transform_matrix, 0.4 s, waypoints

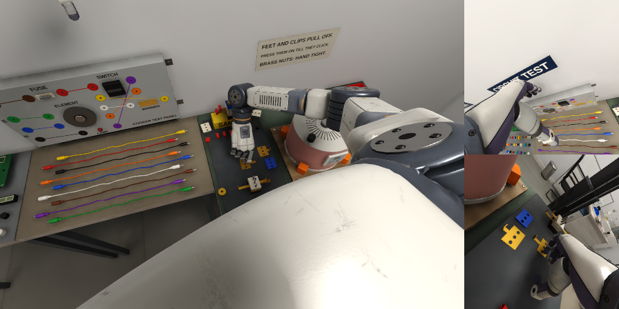R 436 -300 800, 14 16 -98, -94 32 -8, 32, tips 16 14 109, 15 79 111, 6 43 75, -10 40 66, -21 39 60. L 625 -35 1321, 0 0 -100, -100 0 0, 96, tips 15 12 123, 21 -106 124, 4 -106 125, -13 -107 122, -28 -104 102. Base. Head -34 60. Camera 106 -37 1522, 41 -28 -87, -56 -83 0
right matrix: -0.300 -0.943 0.141 0.436 -0.933 0.321 0.161 -0.300 -0.197 -0.083 -0.977 0.800; gripper: 0.032; thumb: 0.016 0.014 0.109; index: 0.015 0.079 0.111; middle: 0.006 0.043 0.075; ring: -0.010 0.040 0.066; little: -0.021 0.039 0.060
left matrix: 0.001 -1.000 -0.001 0.625 -1.000 -0.001 0.000 -0.035 0.000 0.001 -1.000 1.321; gripper: 0.096; thumb: 0.015 0.012 0.123; index: 0.021 -0.106 0.124; middle: 0.004 -0.106 0.125; ring: -0.013 -0.107 0.122; little: -0.028 -0.104 0.102
base: 0.000 0.000 0.000
head: -0.594 1.052

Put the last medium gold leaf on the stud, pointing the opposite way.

right matrix: -0.322 -0.947 0.016 0.399 -0.947 0.322 0.016 -0.287 -0.020 -0.010 -1.000 0.805; gripper: 0.023; thumb: 0.016 0.019 0.106; index: 0.016 0.076 0.107; middle: 0.006 0.043 0.074; ring: -0.010 0.040 0.067; little: -0.021 0.039 0.059
left matrix: 0.001 -1.000 0.000 0.624 -1.000 -0.001 0.000 -0.035 0.000 0.000 -1.000 1.322
head: -0.596 1.050
